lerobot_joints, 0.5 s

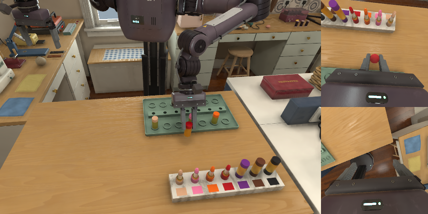R joints -16 140 24 106 -73 45 132, 445 -322 1184, 0 0 -100, 0 -100 0, 110. L joints 106 48 -115 102 -65 -19 -22, 585 263 992, 45 14 -88, 29 -96 0, 25. Torso joints 770. Base. Camera 1072 242 1500, -74 -13 -66, -18 98 1
{"right_j1.pos": -16.1, "right_j2.pos": 140.1, "right_j3.pos": 24.4, "right_j4.pos": 106.4, "right_j5.pos": -72.8, "right_j6.pos": 45.0, "right_j7.pos": 132.0, "right_grip.pos": 100, "left_j1.pos": 106.0, "left_j2.pos": 48.3, "left_j3.pos": -115.3, "left_j4.pos": 101.6, "left_j5.pos": -64.6, "left_j6.pos": -18.8, "left_j7.pos": -22.3, "left_grip.pos": 22, "t1.pos": 770.3, "forward.pos": 0.0, "left.pos": 0.0, "turn_left.pos": 0.0}

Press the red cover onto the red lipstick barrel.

{"right_j1.pos": -16.1, "right_j2.pos": 140.0, "right_j3.pos": 24.3, "right_j4.pos": 106.4, "right_j5.pos": -72.8, "right_j6.pos": 45.0, "right_j7.pos": 132.0, "right_grip.pos": 100, "left_j1.pos": 106.9, "left_j2.pos": 47.8, "left_j3.pos": -114.7, "left_j4.pos": 81.2, "left_j5.pos": -61.3, "left_j6.pos": -9.0, "left_j7.pos": -40.5, "left_grip.pos": 0, "t1.pos": 770.3, "forward.pos": 0.0, "left.pos": 0.0, "turn_left.pos": 0.0}
